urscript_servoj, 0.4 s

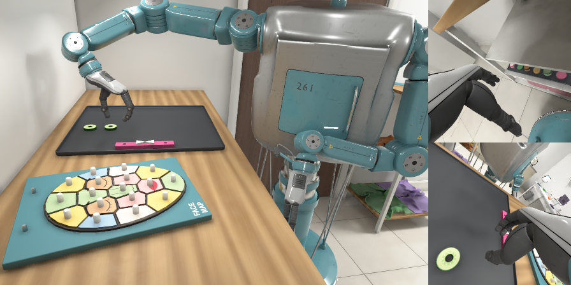R joints 48 100 -64 74 137 -90 -129, 277 -582 876, 1 0 -100, -9 100 0, 48, tips 15 16 124, 24 78 125, 7 78 125. L joints 16 10 -75 109 -20 -93 73, 267 -21 654, -14 0 -99, -99 0 14, 96, tips 15 12 123, 21 -106 124, 4 -106 125. Torso joints 240. Base. Camera 975 -53 1181, -87 -26 -42, -31 95 6
servoj([0.8452, 1.7452, -1.1097, 1.2905, 2.3837, -1.5707, -2.2447]) # right
rq_move(129) # right
set_thumb([0.015, 0.016, 0.124]) # right
set_index([0.024, 0.078, 0.125]) # right
set_middle([0.007, 0.078, 0.125]) # right
servoj([0.2782, 0.1718, -1.3052, 1.9027, -0.3518, -1.6215, 1.2737]) # left
rq_move(0) # left
set_thumb([0.015, 0.012, 0.123]) # left
set_index([0.021, -0.106, 0.124]) # left
set_middle([0.004, -0.106, 0.125]) # left
set_torso([0.240])
set_base([0.000, 0.000, 0.0000])

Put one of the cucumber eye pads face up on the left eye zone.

servoj([0.8145, 1.7229, -1.2043, 1.0128, 2.4493, -1.6459, -2.4292]) # right
rq_move(128) # right
set_base([0.000, 0.000, -0.0002])
